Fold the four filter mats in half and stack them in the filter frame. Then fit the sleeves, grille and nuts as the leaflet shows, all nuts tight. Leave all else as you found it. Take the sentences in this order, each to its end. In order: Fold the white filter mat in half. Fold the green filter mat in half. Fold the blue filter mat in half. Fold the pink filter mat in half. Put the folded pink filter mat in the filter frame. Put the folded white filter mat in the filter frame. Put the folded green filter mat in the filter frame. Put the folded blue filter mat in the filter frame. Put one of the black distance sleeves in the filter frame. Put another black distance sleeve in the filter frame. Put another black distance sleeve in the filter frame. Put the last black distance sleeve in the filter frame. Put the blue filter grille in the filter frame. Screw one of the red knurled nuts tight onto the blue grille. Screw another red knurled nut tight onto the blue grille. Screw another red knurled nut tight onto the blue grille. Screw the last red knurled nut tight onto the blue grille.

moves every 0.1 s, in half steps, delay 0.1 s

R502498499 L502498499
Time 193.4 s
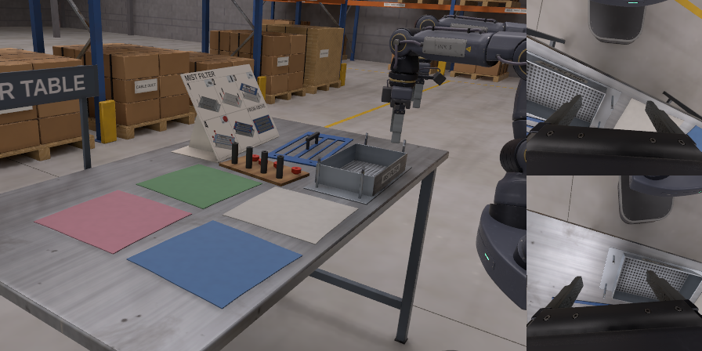C519 R622570637500600500479500402110e698516620 L588577559500600500479500402110e639518500

R502494499 L502494499
R502484499e500486500 L502484499e500486500
R502470496e500468500 L503470498e500468500
R502456496e500456500 L503456498e500456500
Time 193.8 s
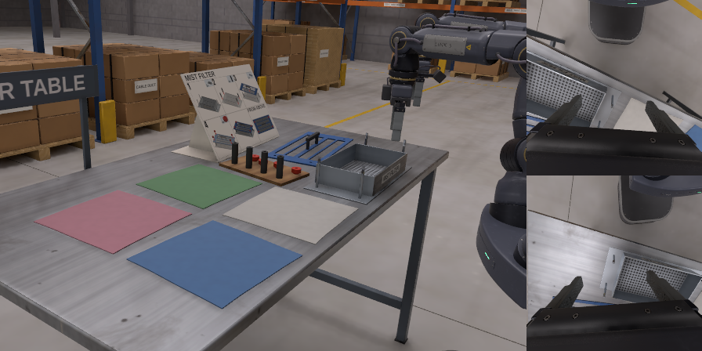C519 R622568637500600500479500402110e698515620 L588575559500600500479500402110e639517500

R503446498e497456500 L500446497e500456500
R502446499e497458500 L500448497e498458501
R502452499e497458500 L502454499e500458500
R502458499e498458501 L502458499e500458500
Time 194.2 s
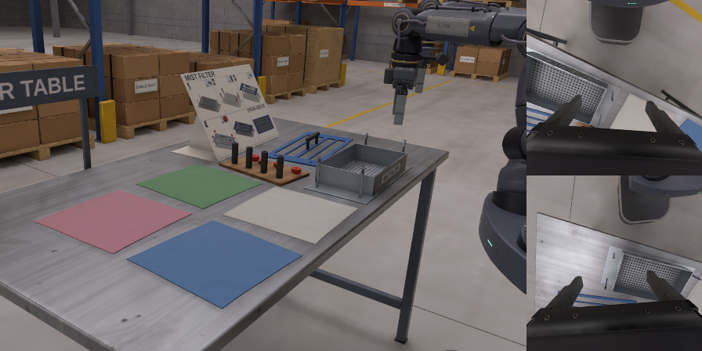C519 R622557637500600500479500402110e698506620 L588565559500600500479500402110e639508500

R502458499e500458500 L502458499e500458500
R502456499e500458500 L502456499e500458500
R502456496e500456500 L503456498e500458500
R503456498e500456500 L503456498e500456500
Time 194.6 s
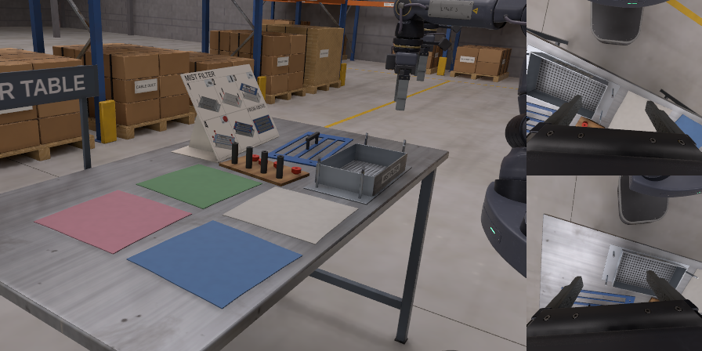C519 R622548637500600500479500402110e698497620 L588556559500600500479500402110e639499500

R502456499e500456500 L502458499e500456500
R502456499e497456500 L500456497e498456501
R500462497e500456500 L500462497e499456498
R502474496e500464500 L503474498e499464498
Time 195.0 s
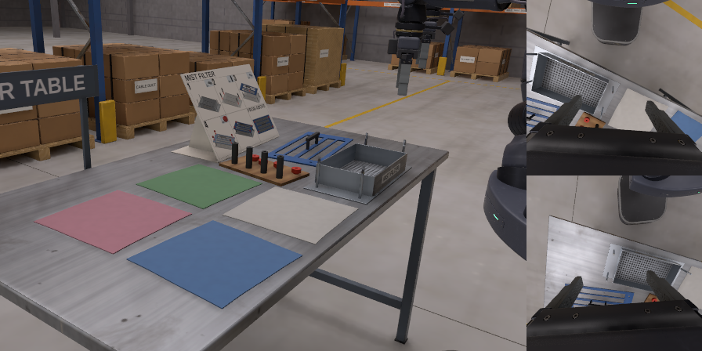C519 R622540637500600500479500402110e698488620 L588547559500600500479500402110e639490500

L503488498
hold
hold
hold
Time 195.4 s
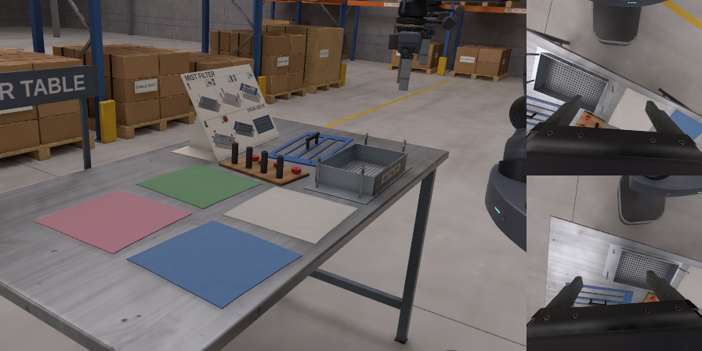C519 R622538637500600500479500402110e698483620 L588545559500600500479500402110e639485500

hold
hold
B503504497
B508511493
B514520489
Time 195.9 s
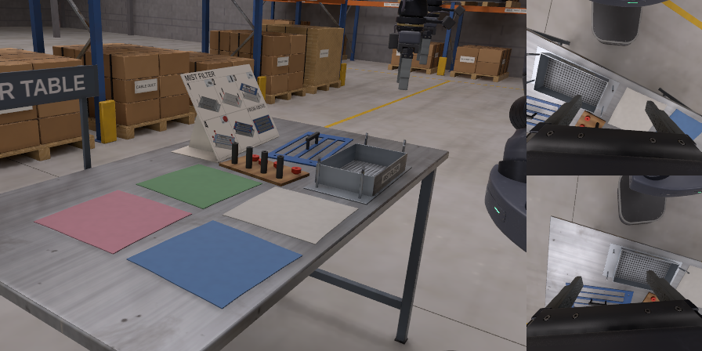C519 R622538637500600500478500402110e698483619 L587545559500600500478500402110e639485499

B519527485
B524534480
B529540476
B533544474
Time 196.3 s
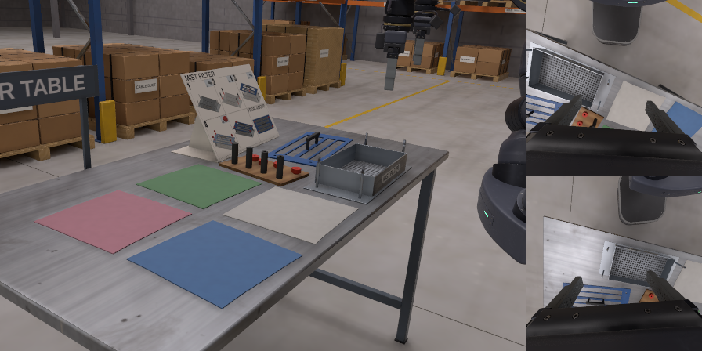C519 R616538630500600500474500403110e692483611 L577545554500600500474500404110e628485493

B537549471
B539552469
B541556467
L500498497 B542557466
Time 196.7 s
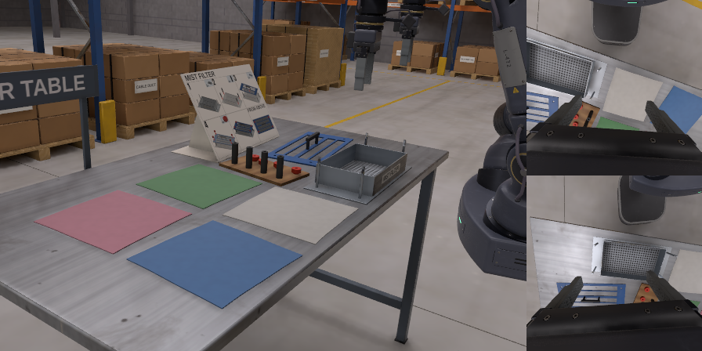C519 R604538620500600500466500406110e679483595 L559545548500600500465500406110e605485483

B544558465
B544558465
B542556466
B539553468
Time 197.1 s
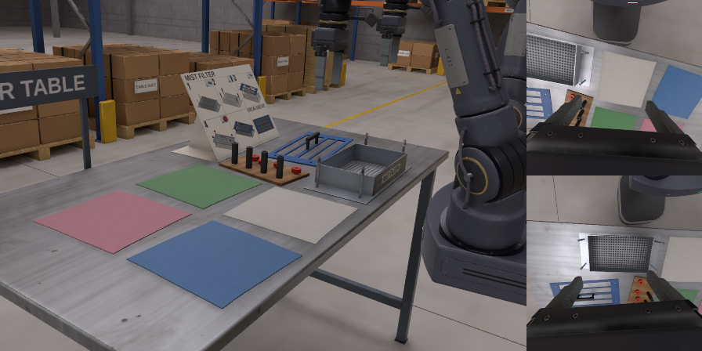C519 R589538610500600500456500410110e661483577 L537545542500600500456500410110e576485474

B537550470
B534547473
B531542475
B526536479
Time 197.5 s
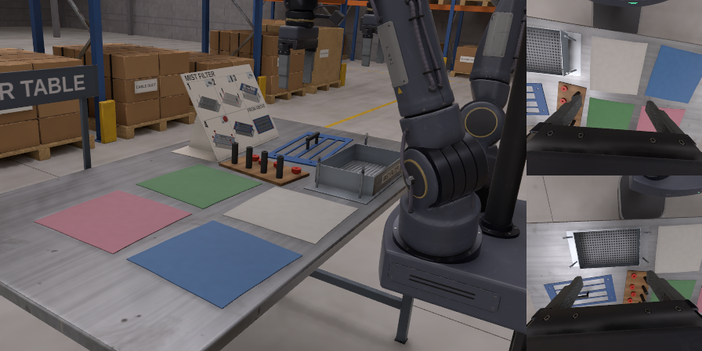C519 R576537602500600500449500414110e645483563 L518545539500600500449500414110e551485467

B521529483
B516522487
B510514492
B505507495
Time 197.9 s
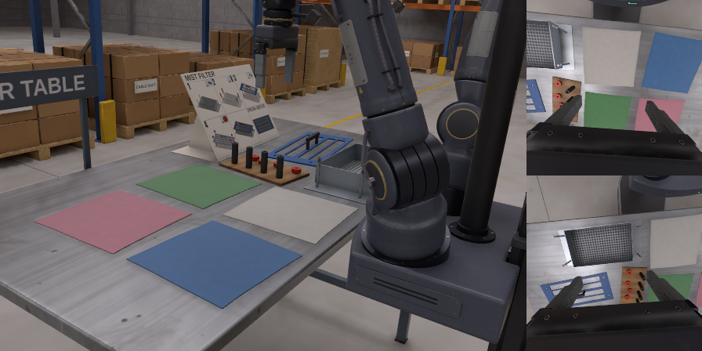C519 R569537598500600500445500417110e634483555 L508545538500600500445500417110e536485464

hold
hold
hold
R499498498
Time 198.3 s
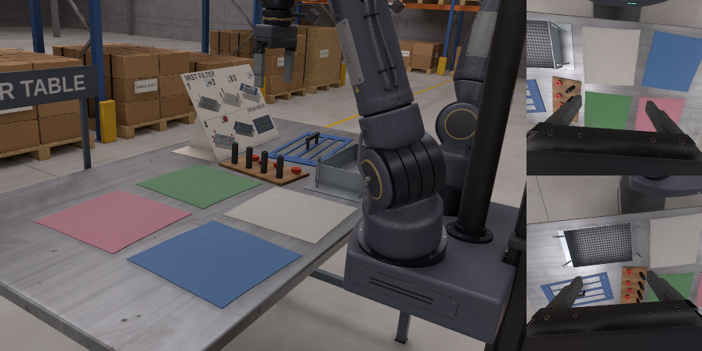C519 R569537599500600500444500417110e633483554 L508545538500600500444500417110e534485464

hold
hold
hold
R497508490500494500500 L502508493500506500500
R492518483500486500495 L503516490500514500495
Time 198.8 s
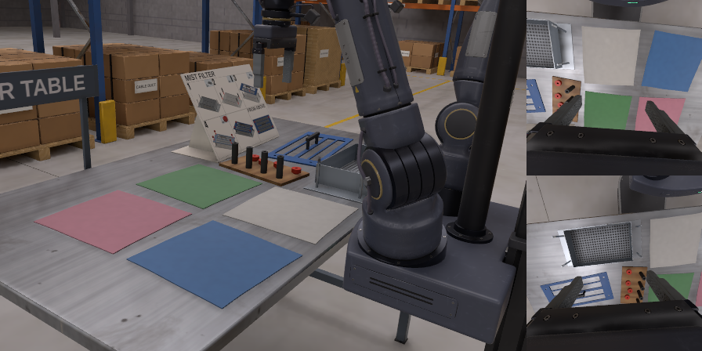C519 R568537599500600500444500417110e633483554 L508545538500600500444500417110e534485464

R487526477500480500500 L504524489500518500500
R486530476500478500492 L504526489500520500492
R485534474500476500500 L504530486500522500500
R483536472501474502500 L505532483500526500496
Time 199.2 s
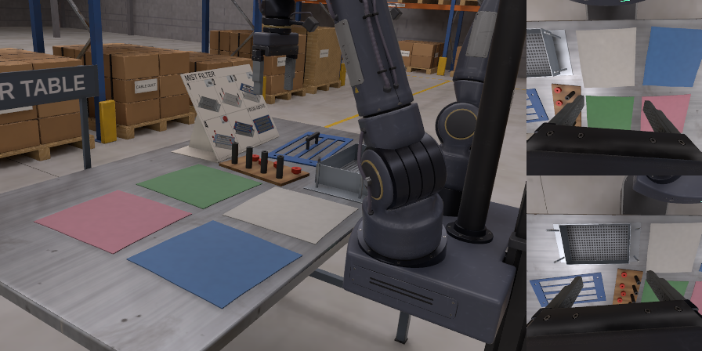C519 R566543595500600500455500411110e633483554 L508550537500600500435500424102e533485463

R481538469501472502496 L505534483500526500500
R480538468500472500492 L506534485500528500496
R478544466500468500500 L506538482500530500500
R478546466500466500496 L505542481502532499496
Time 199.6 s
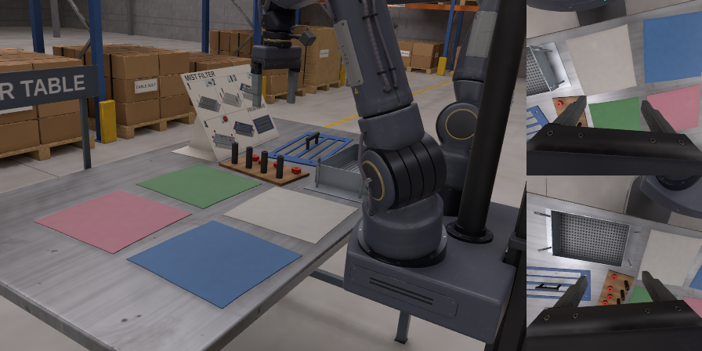C519 R562551589500600500473500404094e632483555 L509557534500600499422500438094e532485461

R479546463500466500500 L505542481503532500500
R477550462500464500495 L508544481501534502495
R477550462500464500500 L508544481500534500500
R476552463500464500496 L506546482500534500496
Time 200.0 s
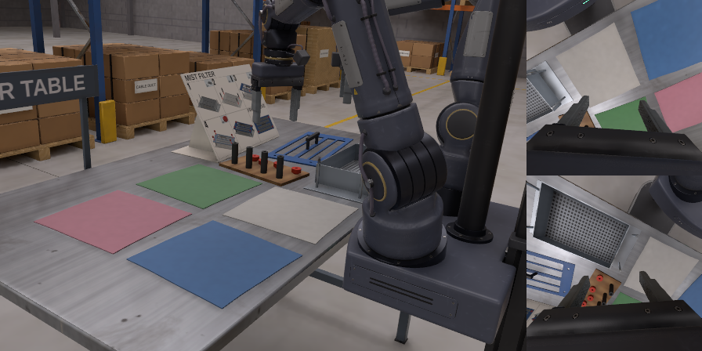C519 R557561582501600500498500400085e628483556 L510566531500600500409500458085e531485458

R475552461500464500500 L505546481500534500500
R476554460500462503495 L507546479500536500495
R476552460500462503500 L507546479500536500500
R476552460500462500496 L508546481500536500496
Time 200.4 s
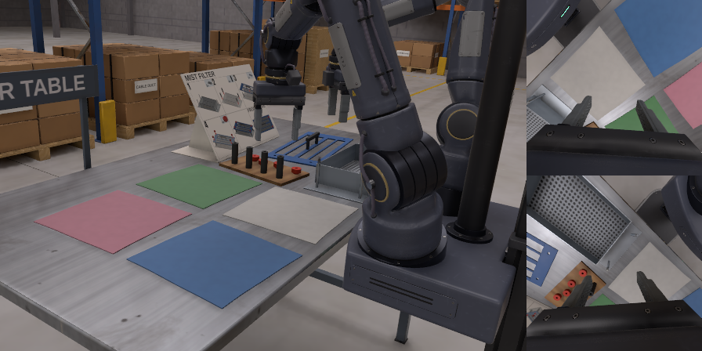C519 R552573575500600500525500403076e622483558 L511576527500600500402500482076e529486457

R475550461500464500500 L506546482500534500500
R476550463500464500496 L506546482500534500496
R477548465501466502500 L505544481500534500500
R478548466500466500496 L508540481500532500496
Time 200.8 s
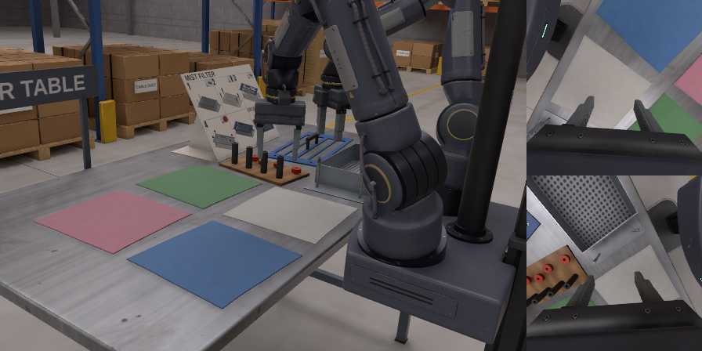C519 R546584567501600500550500413068e613484561 L512586523500600500400500508068e526487458

R480544468498468501500 L506538482500530500500
R480542468498470501497 L506538485500528500497
R482540471501472502500 L504536486501526502500
R482538471501472502497 L506534485500526500497
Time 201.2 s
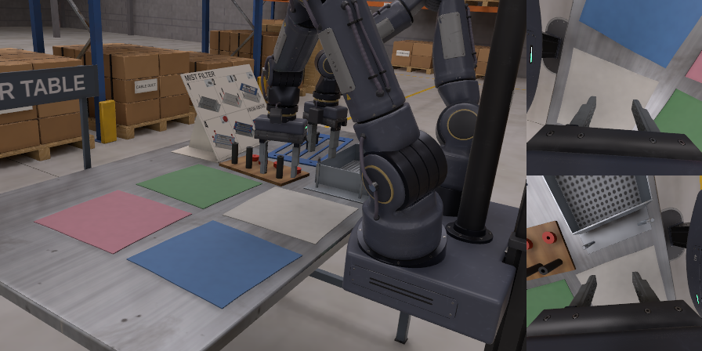C519 R542593560500600500568500427061e603487563 L513595520500600500404500530061e523489459

R485534474500476500500 L504530486500524500500
R487530477500478500500 L506526488500522500500
R488528479500480500500 L504524489500520500500
R491522482500484500500 L505520491500516500500
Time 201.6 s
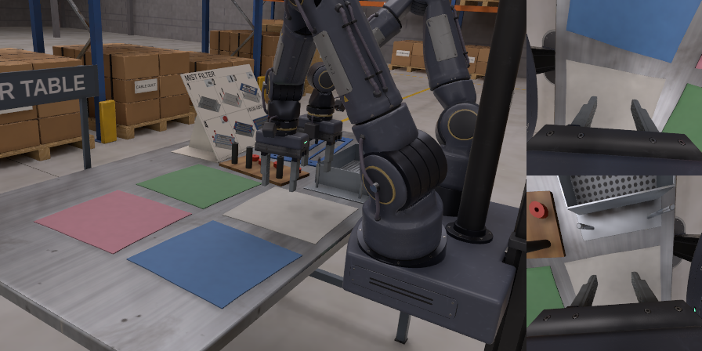C519 R538601555500600500581500441058e595489564 L514601518500600500411500546058e521490460

R494512489500490500500 L503512495
R499504496500496503497 L503504498500502500497
R500500497500500503497 L502498499500500500497
R502498499500500500497
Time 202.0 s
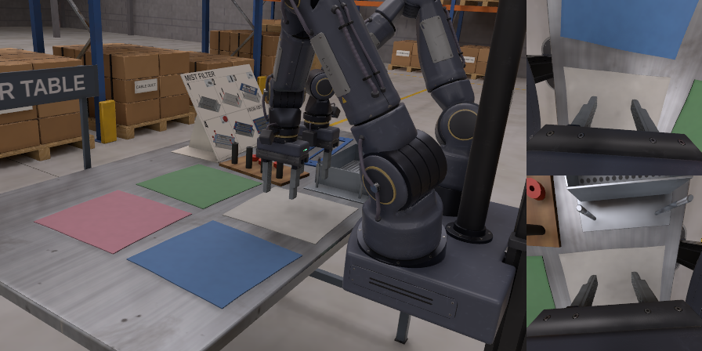C519 R537604553500600500585500448058e591491564 L514604517500600500415500552058e520491461

R502498499500500500497
R502498499500500500500
hold
hold
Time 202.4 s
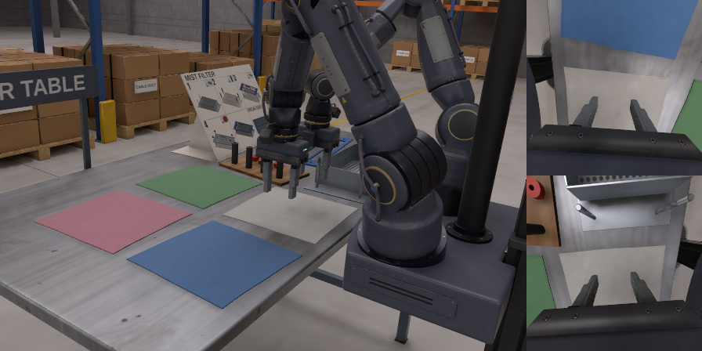C519 R537604553500600500585500448055e591490564 L514604517500600500415500552055e520491461

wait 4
L503498498
hold
hold
hold
R502510499 L499512498
R500524500 L499526498
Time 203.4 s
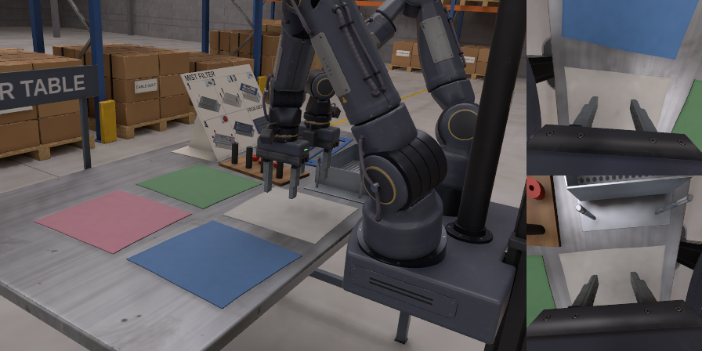C519 R537604553500600500585500448055e591491564 L515604516500600500415500552055e520491461

R499538498 L499538498
R498542497 L496544498501500502500
R499546498 L496546498
R499544498 L499544498
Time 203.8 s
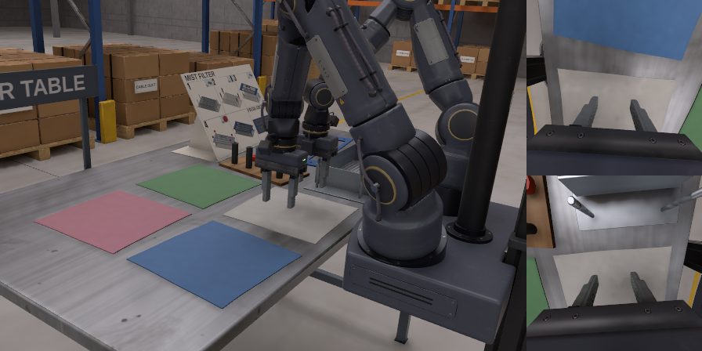C519 R536611553500600500585500448055e586493565 L514611516500600500415500552055e517493465

R499540498 L499540498
R499530498 L499532498
R499516498 L499516498
hold
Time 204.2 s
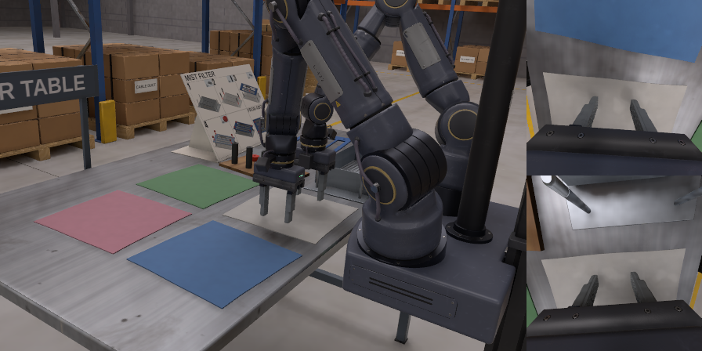C519 R535620553500600500585500448055e579497565 L513620516500600500415500552055e515497471

L502498499
hold
hold
R502502499 L502502499
R502504499 L502504499
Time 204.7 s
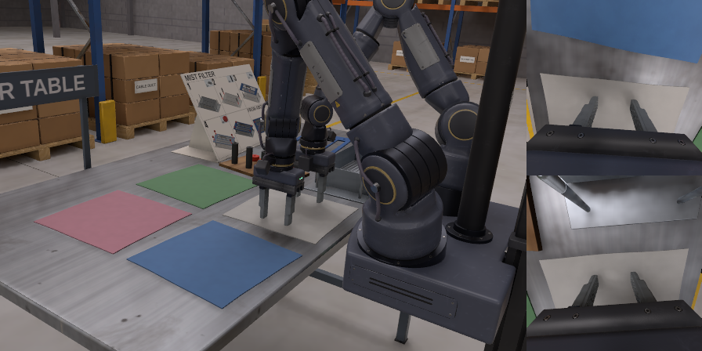C519 R535620552500600500585500448055e578497565 L513621516500600500415500552055e515497472

R503504500 L502504499
R503504500 L502504499
R502504499 L502504499
R502504499 L502504499
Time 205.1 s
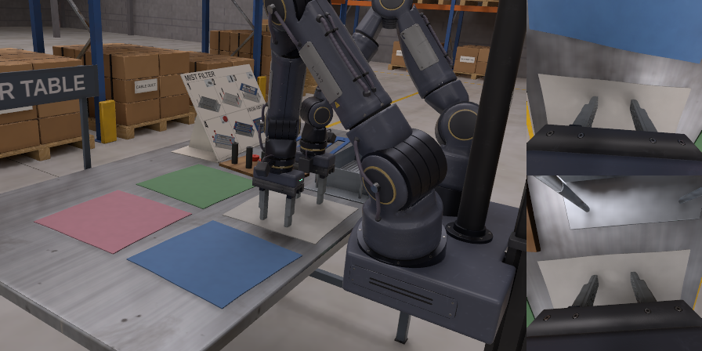C519 R535622553500600500585500448055e577498565 L513622516500600500415500552055e514498472

R502504499 L502504499
R502504499 L502504499
hold
R502504499500500500494 L502504499500500500494
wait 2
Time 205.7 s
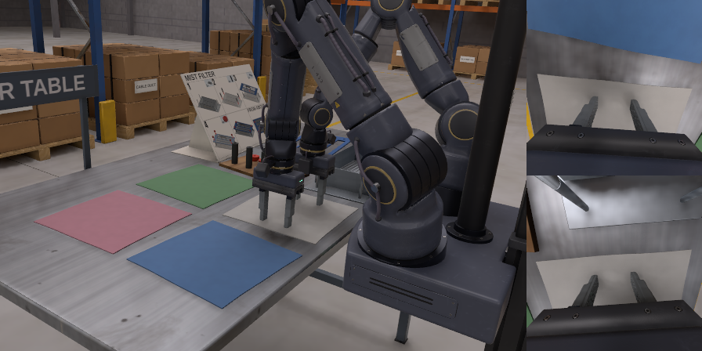C519 R535622552500600500585500448055e577498565 L513622516500600500415500552055e514498473

hold
hold
hold
R502502499500500500495 L502502499500500500495
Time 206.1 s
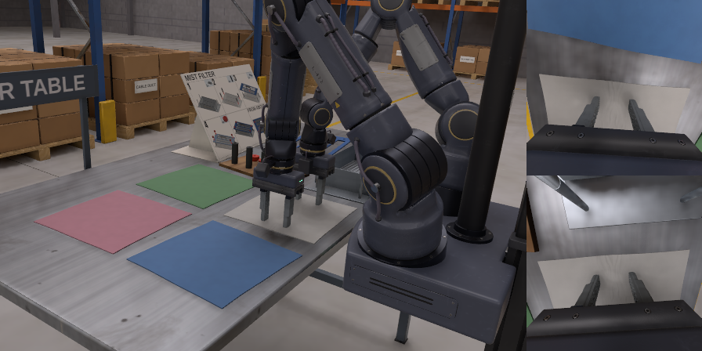C519 R535622552500600500585500448049e577498565 L513622516500600500415500552049e514498473

hold
R502504499500500500494 L502504499500500500494
hold
R503502500500500500495 L502502499500500500495
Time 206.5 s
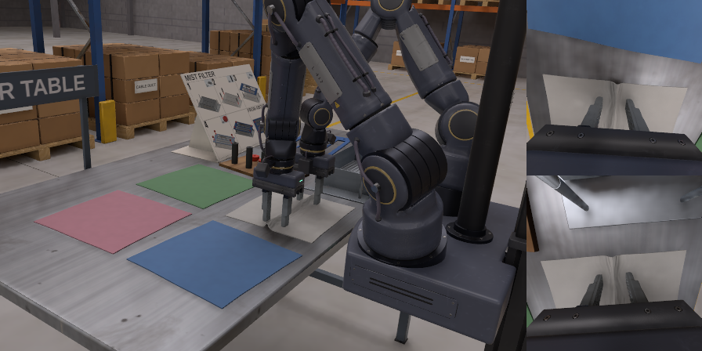C519 R535622552500600500585500448039e577498565 L513622516500600500415500552039e514498473

hold
R502504499500500500495 L502504499500500500495
hold
R502504499500500500494 L502504499500500500494
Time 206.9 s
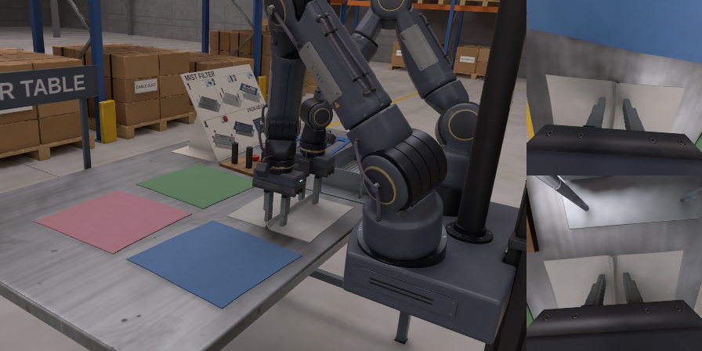C519 R535622552500600500585500448030e577498565 L513622516500600500415500552030e514498473

hold
R503502500500500500495 L500502497500500500495
hold
R502504499500500500494 L502504499500500500494
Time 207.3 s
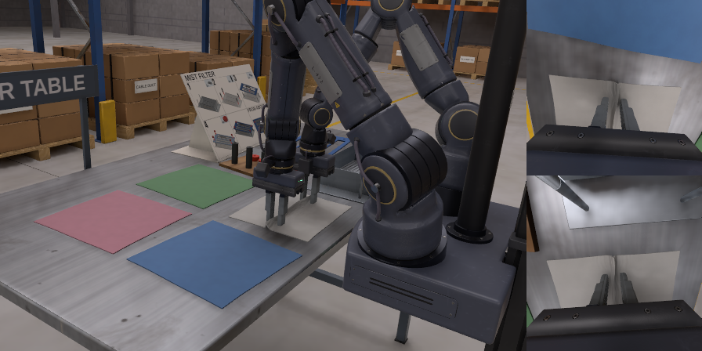C519 R535622553500600500585500448020e577498565 L513622516500600500415500552020e514498473

L502504499
R502504499500500500494 L502504499500500500494
hold
R502504499500500500497 L502504499500500500497
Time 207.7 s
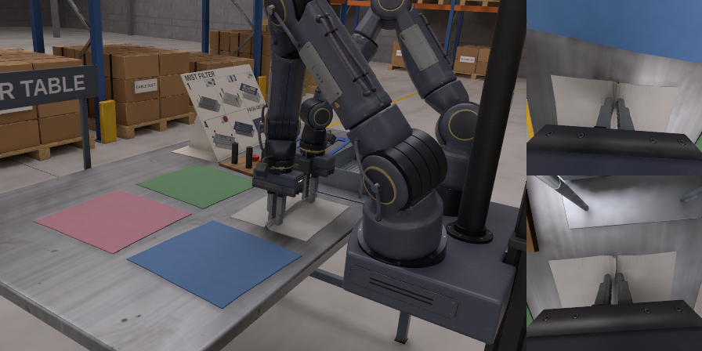C519 R535622552500600500585500448009e577498565 L513622516500600500415500552009e514498473

hold
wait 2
R503502500
R503502500500500500490 L503502498500500500490
R502504499
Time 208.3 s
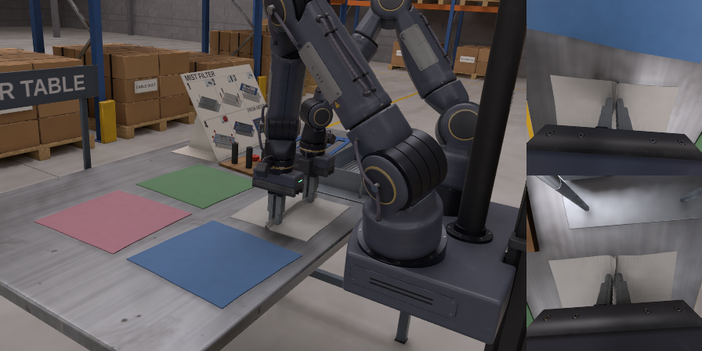C519 R535622553500600500585500448004e577498565 L513622516500600500415499552005e514498473

L503504498
hold
hold
L502504499
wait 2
R502496499 L502496499
R502486499 L503488498
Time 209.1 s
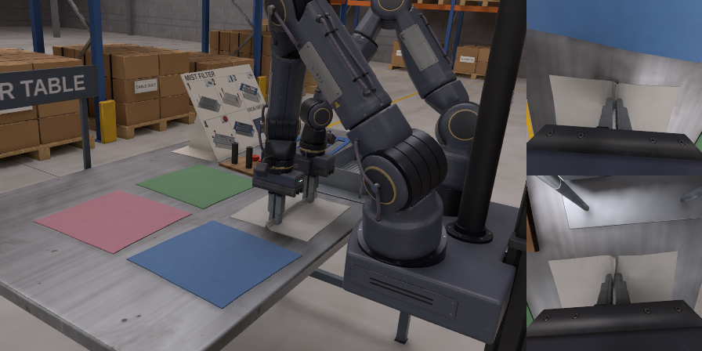C519 R535622552500600500585500448004e577498565 L513622516500600500415499553005e514498473

R503478500 L503478498
R504472499 L502470496
R503468498 L500468497
R502464499 L500466497
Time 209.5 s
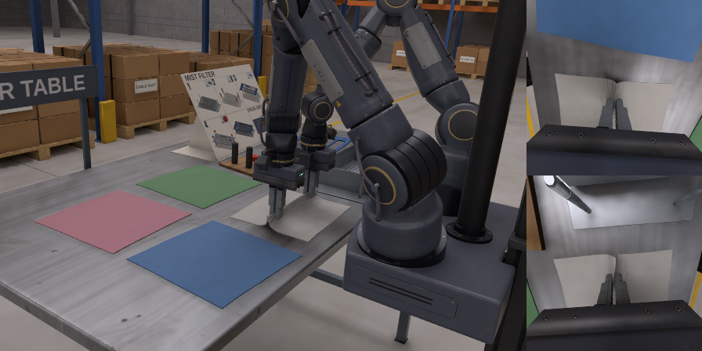C519 R535617552500600500585500448004e580496565 L513617516500600500415499553004e515496470

R500462500 L500462500
R500460500 L502460499
R502460499 L502460499499498498500
R502460499 L502458499
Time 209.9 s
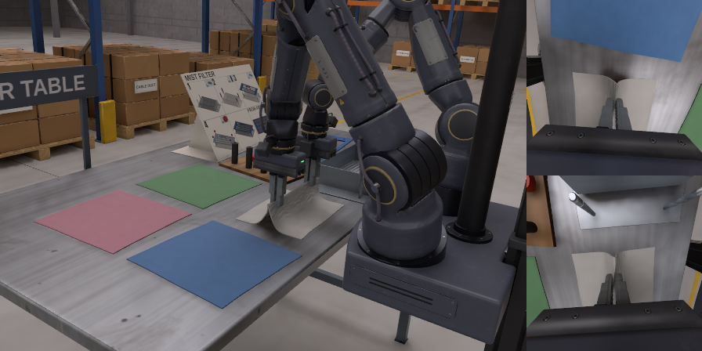C519 R535610552500600500585500448004e586493565 L513610516500600500415500552004e517493464

R502458499 L500458500
R502458499 L502460499
R502462499 L502462499
R502464499 L502464499
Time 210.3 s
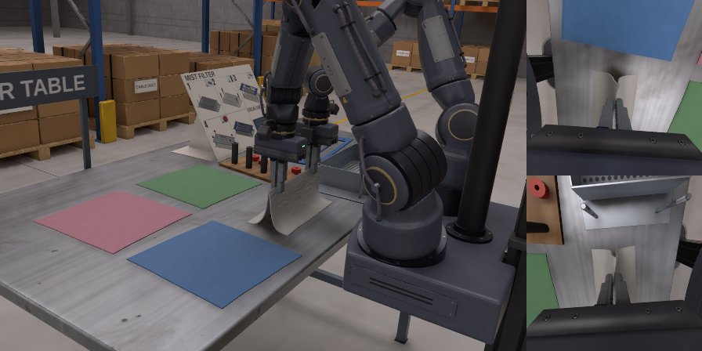C519 R535601552500600500585500448004e592490564 L513601516500600500415500552004e520490459

R502468499 L502466499
R502468499 L502468499
R502474499 L502474499
R502478499 L502480499
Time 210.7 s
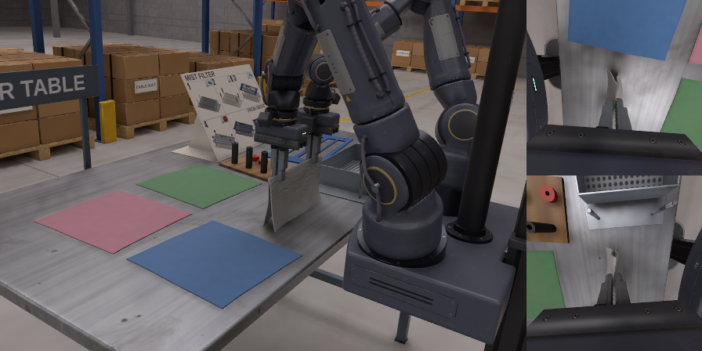C519 R535594552500600500585500448004e596488563 L513594516500600500415500552004e522488455

L502488499
hold
hold
hold
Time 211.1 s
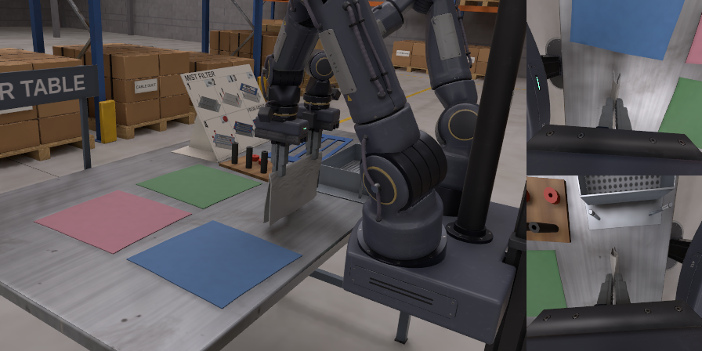C519 R535593552500600500585500448004e598488563 L513592516500600500414500552004e523488453

R502498499
hold
hold
hold
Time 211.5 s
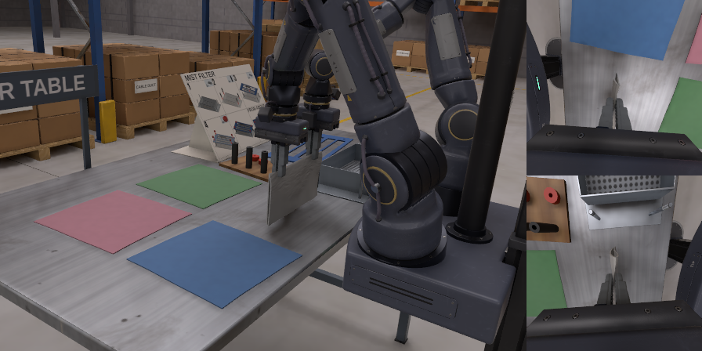C519 R535592552500600500585500448004e598488563 L513592516500600500414500552004e523488453

hold
hold
hold
hold
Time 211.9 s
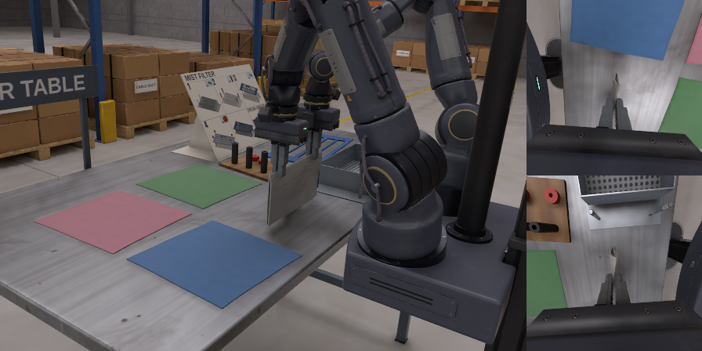C519 R535592552500600500585500448004e598488563 L513593516500600500414500552004e523488453

hold
hold
hold
R503498500500500497500 L502498499499500498500
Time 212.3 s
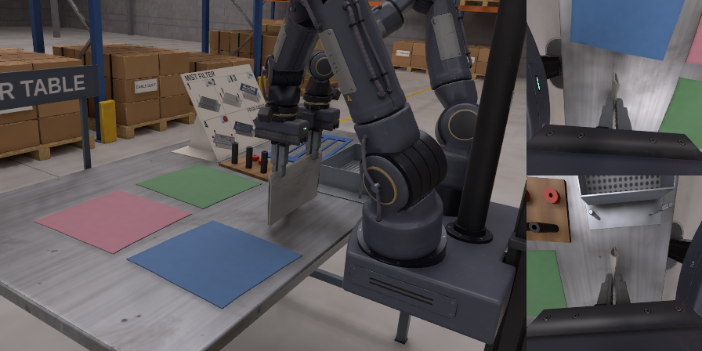C519 R535592552500600500585500448004e598488563 L513593516500600500414500552004e523488453

R504498499499500496500 L503498498498500497500
R503500498496500495500 L503500498498500494500
R503502498495500494500 L503500498497500492500
R503502498497500492500 L505500496495500494500
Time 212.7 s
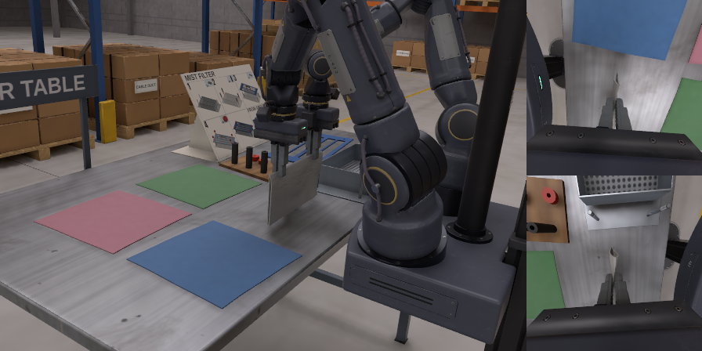C519 R536592552503600498585497448004e597488563 L513593516503600499415504552004e523488454

R503500498497500492500 L505502496495500494500
R506500498497500492500 L506502498495500494500
R506502498494500492500 L505502496495500491500
R506504498494500492500 L505502496495500491500
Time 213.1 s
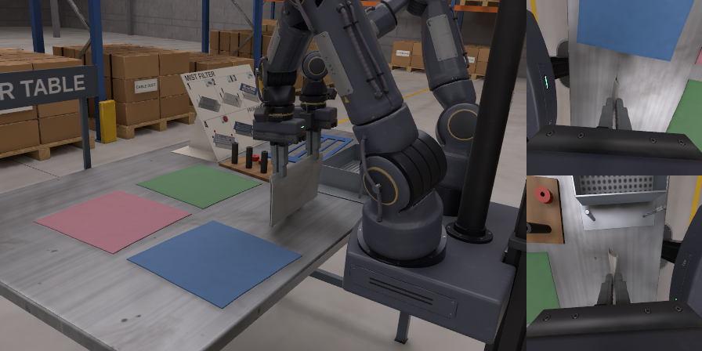C519 R536593552508600496585491448004e595489564 L514593516508600495415510552004e521489455

R503504498495500491500 L503504498495500491500
R505504496495500491500 L505504496494500492500
R505504496494500489500 L505506496493500491500
R506504498494500489500 L505506496494500489500
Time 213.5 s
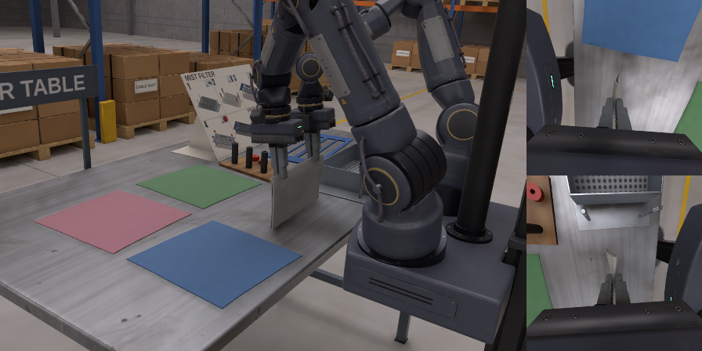C519 R537594551514599491584483448004e592491565 L515594515514599491416517551004e519491457

R504506499494500489500 L504506499494500489500
R505508496494500489500 L505506496494500489500
R505508496493500488500 L503506498494500489500
R505508496493500488500 L505508496493500488500
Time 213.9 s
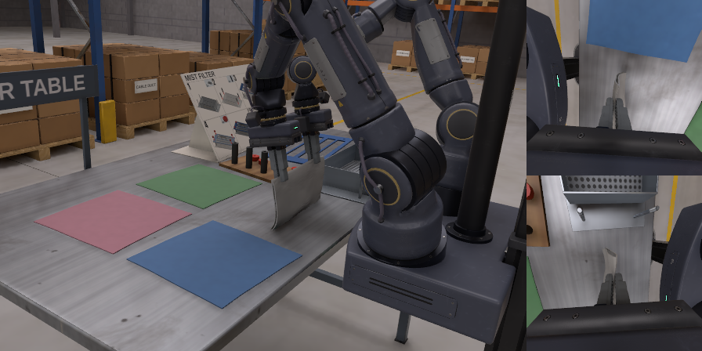C519 R537596551522597487582475449004e588493567 L515596515522597487418526550004e516493459

R502506499493500491500 L503508498491500489500
R503508500493500488500 L500510500491500489500
R497510502492500486500 L497512502492500486500
R494514505492500486500 L492514503492500486500
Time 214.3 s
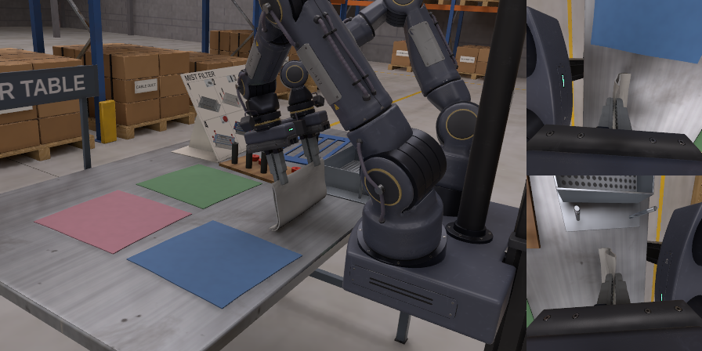C519 R538597551530594482580465451004e584496569 L515598515530594482420535549004e512496463

R489516506492500486500 L489514506492500486500
R488516507493500488500 L488514507494500489500
R486516508494500489500 L486516508495500491500
R485518510495500494500 L485518510495500494500
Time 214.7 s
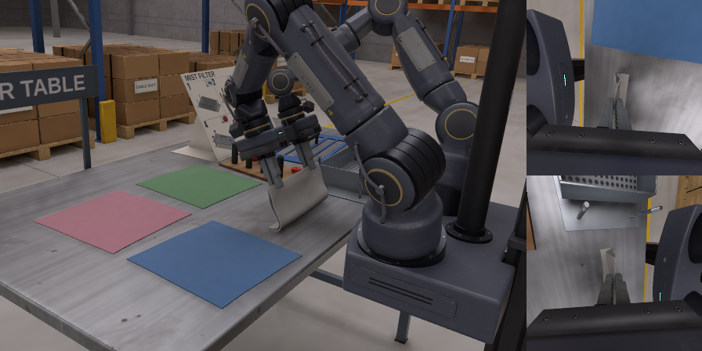C519 R535601553539589477576455453004e577502571 L513601516538589477424545547004e507502468

R485520510496500495500 L485520510496500495500
R483522511 L483522511498500497500
R481524512499500496500 L480524510499500496500
R480524513 L479524512
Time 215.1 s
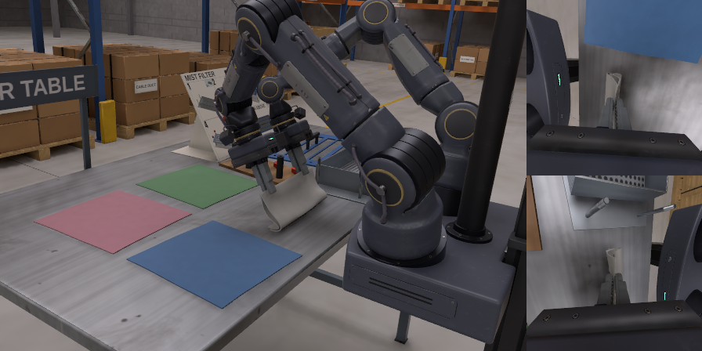C519 R531605555541587475575451454004e571508573 L509606519541587475425548546004e503508472

R480524513499500498500 L479524512499500498500
R481522512 L481524512
R481522512 L481522512
R481520512 L482520509
